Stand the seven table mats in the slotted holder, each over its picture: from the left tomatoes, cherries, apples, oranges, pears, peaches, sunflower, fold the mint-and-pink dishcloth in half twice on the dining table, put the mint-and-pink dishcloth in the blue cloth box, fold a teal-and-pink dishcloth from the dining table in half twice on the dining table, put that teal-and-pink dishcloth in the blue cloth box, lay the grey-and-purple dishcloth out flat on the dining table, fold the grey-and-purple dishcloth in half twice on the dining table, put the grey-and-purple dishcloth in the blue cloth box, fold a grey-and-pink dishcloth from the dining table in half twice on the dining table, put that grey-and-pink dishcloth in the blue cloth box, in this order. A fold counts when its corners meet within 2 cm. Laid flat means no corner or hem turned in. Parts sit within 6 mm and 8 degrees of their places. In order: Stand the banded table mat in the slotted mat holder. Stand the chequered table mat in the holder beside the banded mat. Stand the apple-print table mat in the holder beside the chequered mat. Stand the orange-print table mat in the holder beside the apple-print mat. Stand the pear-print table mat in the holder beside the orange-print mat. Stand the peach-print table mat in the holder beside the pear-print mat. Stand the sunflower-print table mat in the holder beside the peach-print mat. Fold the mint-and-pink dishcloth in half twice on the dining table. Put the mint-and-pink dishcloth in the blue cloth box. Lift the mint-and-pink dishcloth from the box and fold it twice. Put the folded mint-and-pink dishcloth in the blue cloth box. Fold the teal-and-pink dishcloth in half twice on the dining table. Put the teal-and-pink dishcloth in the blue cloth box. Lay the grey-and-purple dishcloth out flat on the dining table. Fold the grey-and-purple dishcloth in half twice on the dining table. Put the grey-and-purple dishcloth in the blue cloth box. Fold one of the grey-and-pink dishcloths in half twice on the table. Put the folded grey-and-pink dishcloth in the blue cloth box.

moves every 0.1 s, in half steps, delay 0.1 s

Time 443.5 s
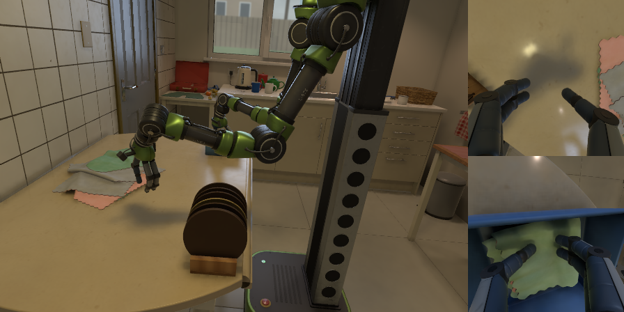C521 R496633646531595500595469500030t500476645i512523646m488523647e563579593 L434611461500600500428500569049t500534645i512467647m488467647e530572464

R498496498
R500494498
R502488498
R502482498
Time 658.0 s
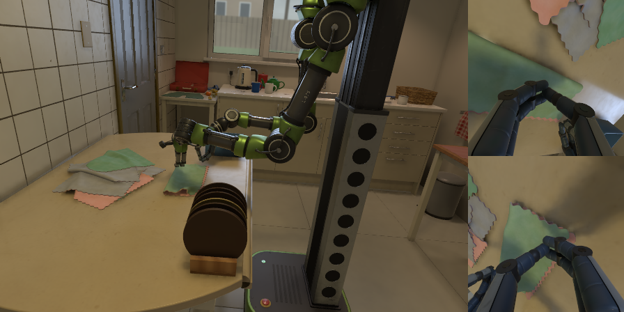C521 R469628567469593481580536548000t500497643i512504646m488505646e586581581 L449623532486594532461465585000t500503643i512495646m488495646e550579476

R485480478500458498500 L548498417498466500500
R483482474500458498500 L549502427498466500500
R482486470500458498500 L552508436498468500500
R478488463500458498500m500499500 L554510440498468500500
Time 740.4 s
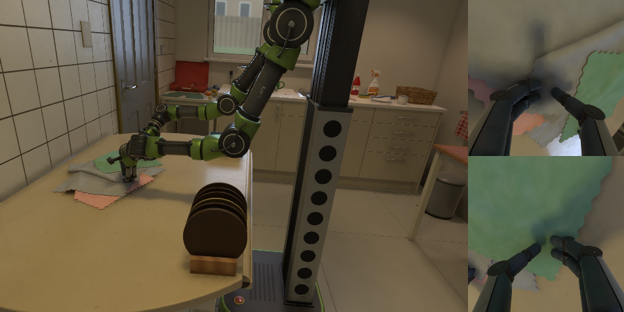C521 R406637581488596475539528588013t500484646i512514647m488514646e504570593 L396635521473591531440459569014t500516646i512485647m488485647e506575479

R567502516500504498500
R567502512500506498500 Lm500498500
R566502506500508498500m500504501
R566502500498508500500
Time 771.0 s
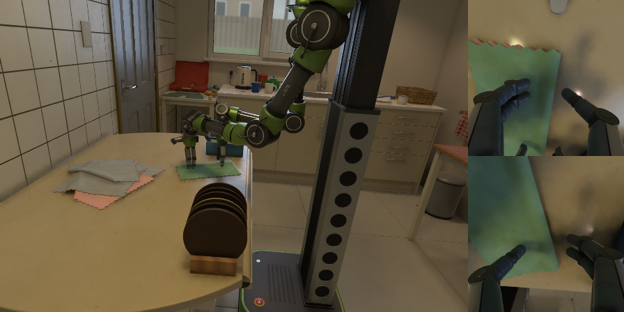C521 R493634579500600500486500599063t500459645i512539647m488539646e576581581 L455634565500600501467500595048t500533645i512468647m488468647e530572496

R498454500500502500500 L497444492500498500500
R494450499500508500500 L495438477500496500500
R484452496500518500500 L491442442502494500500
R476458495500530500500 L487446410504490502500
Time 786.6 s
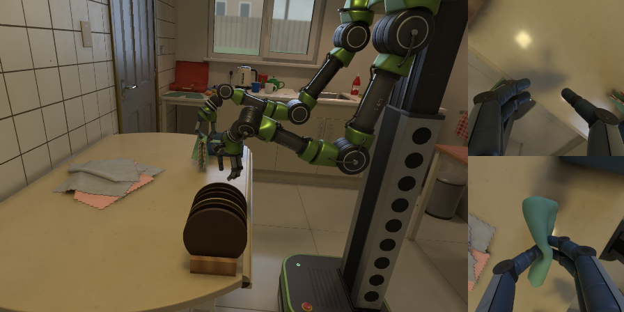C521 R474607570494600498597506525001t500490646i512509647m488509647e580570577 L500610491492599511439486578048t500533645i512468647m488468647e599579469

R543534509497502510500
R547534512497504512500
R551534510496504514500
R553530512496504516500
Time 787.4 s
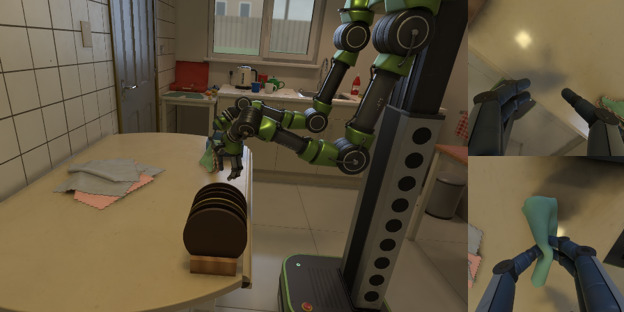C521 R489618573480598495595521522001t500490646i512508647m488508647e605579579 L500610491492599511439486578048t500533645i512468647m488468647e599579469

R543526509496500514500
R543526511496502514500
R543526509496502514500
R543528509498500514500
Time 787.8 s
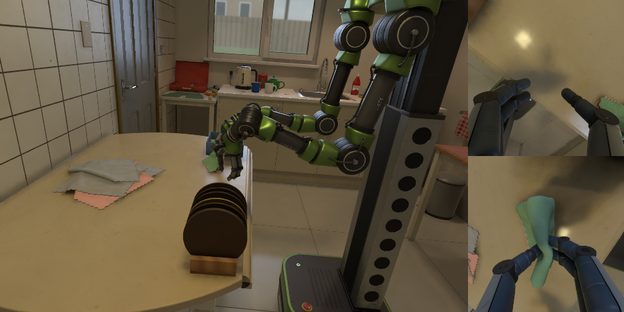C521 R496622575472596493593529521001t500490646i512508647m488508646e616581579 L500610491492599511439486578048t500533645i512468647m488468647e599579469

R539526509499500512500
R535524508497500510500
R528518505497500508500
R524516505499500508500
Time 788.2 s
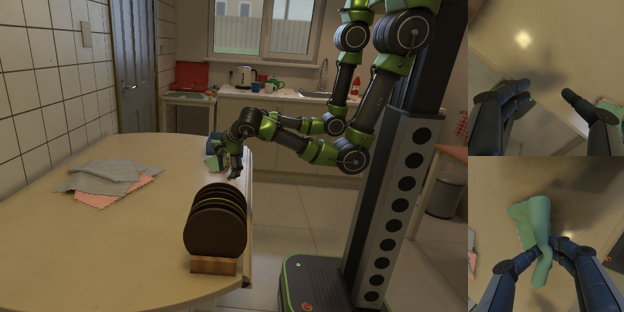C521 R502627576466594492591535521001t500490646i512508647m488508646e625581578 L500610491492599511439486578048t500533645i512468647m488468647e599579469

R522514505499500508500
R522516505
R522514505497500506500
R520516504499500506500
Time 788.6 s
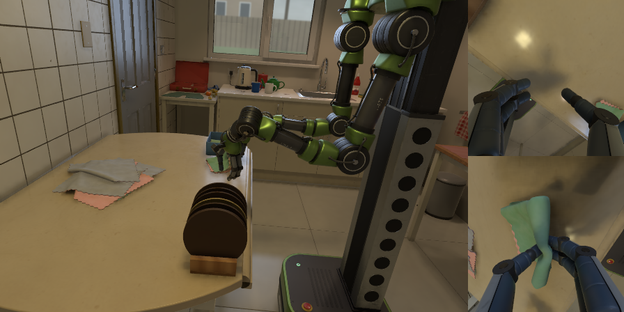C521 R506630577462592491590539521001t500490646i512508646m488508646e629581578 L500610491492599511439486578048t500533645i512468647m488468647e598579469

R522516505499500508500
R520516504
R522516505497500506500
R520516504497500506500
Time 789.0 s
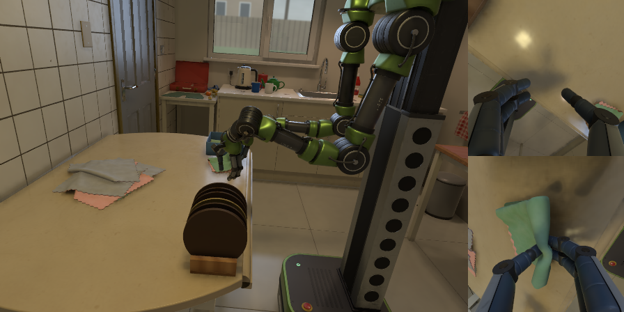C521 R509632578459591490588542520001t500490646i512508646m488508646e634580577 L500610491492599511439486578048t500533645i512468647m488468647e598579469

R520514504497500506500
R520514504499500506500
R516510502499500506500
R512508501
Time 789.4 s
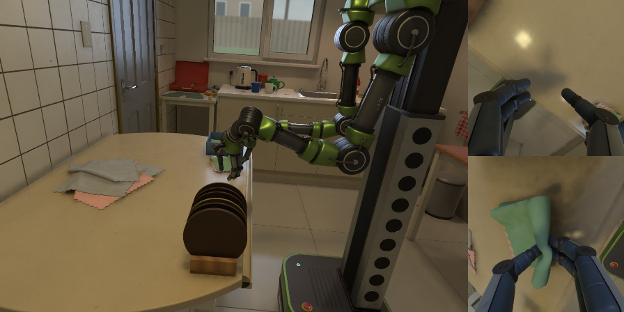C521 R512635578456589489587545520001t500490646i512508646m488508646e637580577 L500610491492599511439486578048t500533645i512468647m488468647e598579469

hold
hold
hold
L501502512t500496500i500504500m500504500
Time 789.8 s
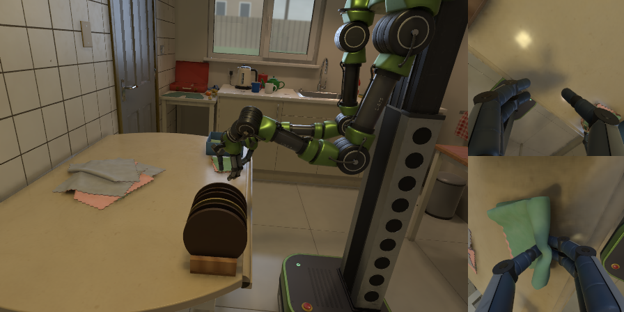C521 R513636579455588489586547520001t500490646i512508646m488508646e638580576 L500610491492599511439486578048t500533645i512468647m488468647e598579469

L499504528502504502500t500488500i500512500m500512500
L497510556506506503500i500512500m500512500
L496516580507510505500t500488500i500512500m500513500
L494520600509510505500t500497500i500502500m500501500
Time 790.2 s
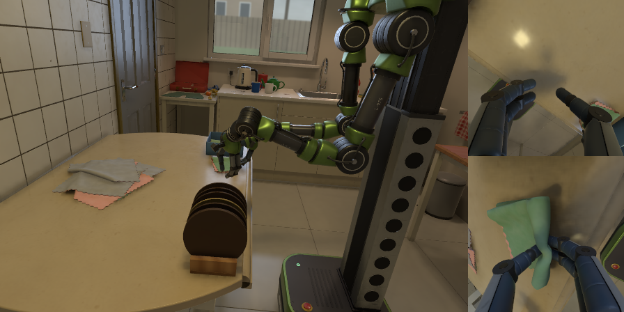C521 R513636579455588489586547520001t500490646i512508646m488508646e638580576 L499612499491599514442484580025t500521645i512479647m488480647e598579470

L495522610509512507500t500494498i500505498m500506498
L494522612509512507500t500497500i500504500m500504500
L494522612509512507500t500496500m500505500
L492522612509512507500t500498501i500503501m500503501
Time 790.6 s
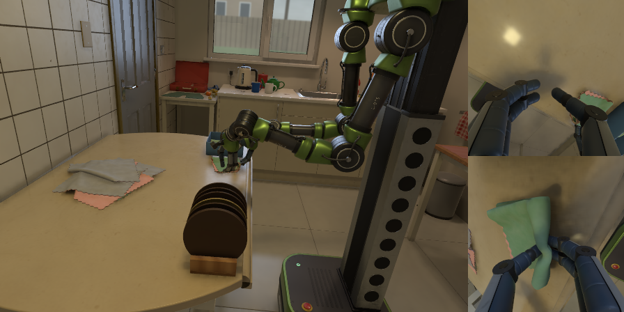C521 R513636579455588489586547520001t500490646i512508646m488508646e638580576 L497616520488597520449477583014t500516645i512484647m488485647e596579473

L492522612509512505500t500497499i500503499m500503499
L494524612511514505500t500488495i500510496m500510496
L495522610511514505500t500497499i500503499m500503499
L499522595509512507500t500492497i500507498m500507498
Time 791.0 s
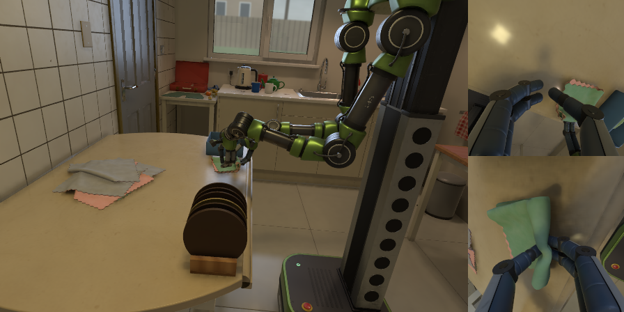C521 R513636579455588489586547520001t500490646i512508646m488508646e638580576 L496620538488596525456472585001t500509642i512490644m488491644e591577478

L501518577507508505500t500506503i500496502m500496502
L505516561507508505500t500505503i500497502
L505514555508508503500m500495502
L508516551506508503500
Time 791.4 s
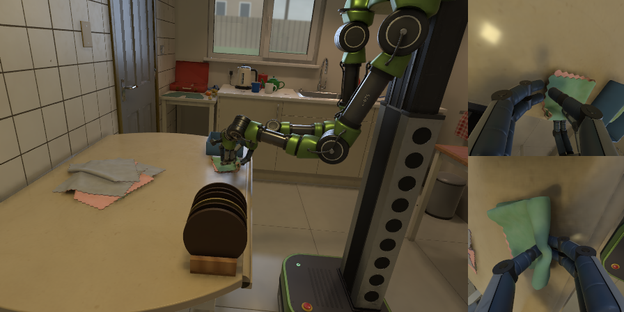C521 R513636579455588489586547520001t500490646i512508646m488508646e638580576 L496623550487595530461467586008t500513645i512488646m488488646e589576481

L508516551506508503500
L508516549506508503500
L508516551508508503500
L508518549506508503500
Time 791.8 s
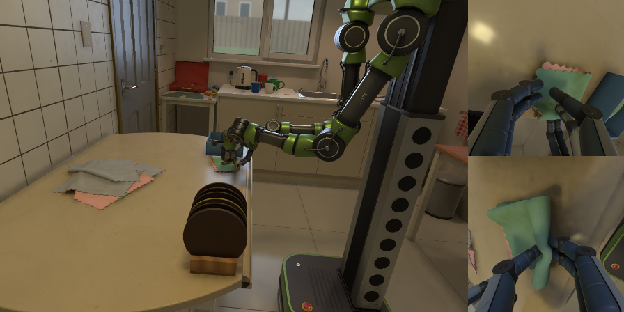C521 R513636579455588489586547520001t500490646i512508646m488508646e638580576 L497626559487593533466464587009t500514646i512488647m488488646e587575484

L508518549506508503500
L508516549506508503500
L508518547506506503500
L508518537506506503500
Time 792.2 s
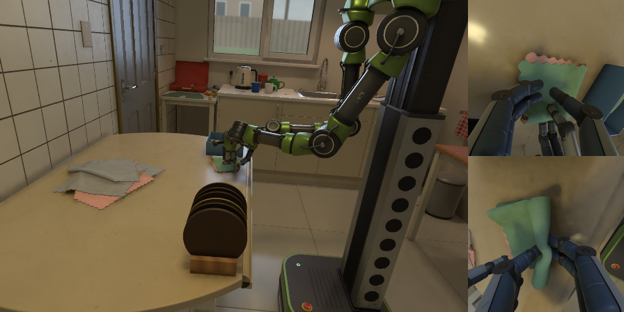C521 R513636579455588489586547520001t500490646i512508646m488508646e638580576 L499630569487592537471461587009t500514646i512488647m488488646e584573487

L505518523
L503520510
L502520502
L502518500
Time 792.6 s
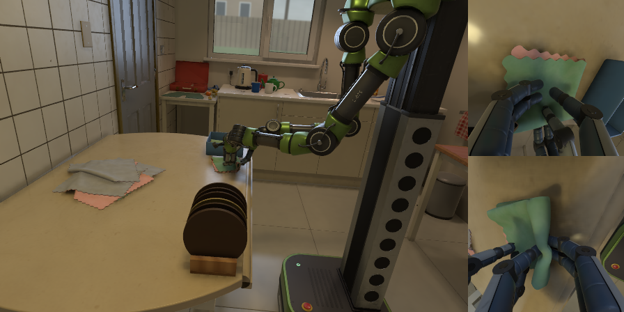C521 R513636579455588489586547520001t500490646i512508646m488508646e638580576 L499633571487591539472459587009t500514646i512488647m488488646e583573489

L500512498
L500510498
L498506498
L497504496
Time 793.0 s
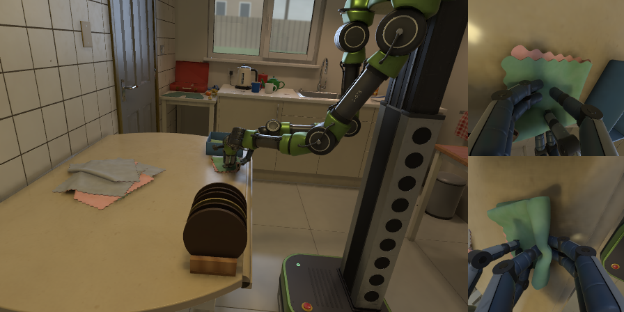C521 R513636579455588489586547520001t500490646i512508646m488508646e638580576 L499635571487591539472459587009t500514646i512488647m488488646e582572489

L495502493i500499500
L493502493m500499500
L493500493
L491500493m500498501
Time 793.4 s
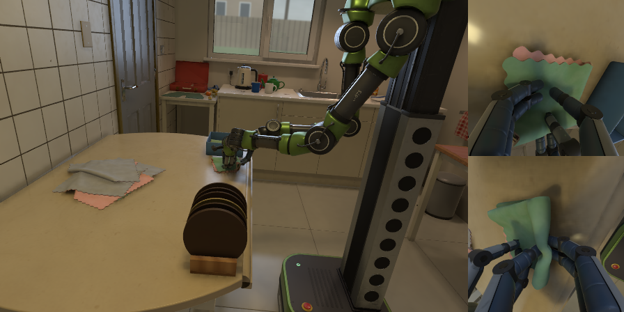C521 R513636579455588489586547520001t500490646i512508646m488508646e638580576 L498636570487591539472459587008t500514646i512488646m488489646e581572489

L491500491i500498501
L491500491m500497501
L493500491i500497501
L493500493m500497501
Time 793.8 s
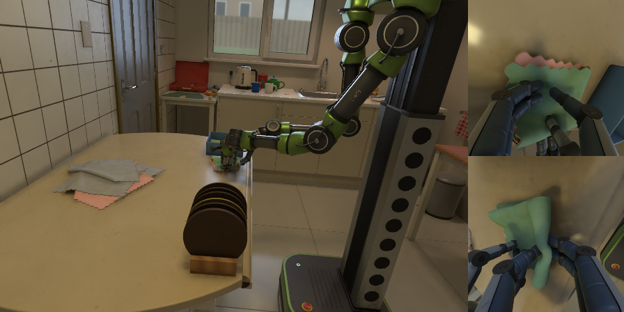C521 R513636579455588489586547520001t500490646i512508646m488508646e638580576 L496636569487591539472459587008t500514646i512488646m488488646e580571489

L493500493
L491500493i500497501m500496501
L491498493
Li500496502
